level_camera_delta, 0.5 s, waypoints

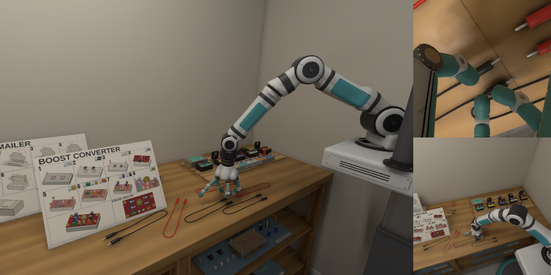R 106 535 919, -1 100 2, 64 2 -77, 21, tips 0 -19 132, 110 -36 132, 11 15 132, -11 15 132, -113 -37 129. Base. Camera 570, 1 28 96, 100 -4 0

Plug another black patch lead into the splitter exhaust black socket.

R500537500500506500501t500500500i503499497m500500500r500500500l500500500 B500500500
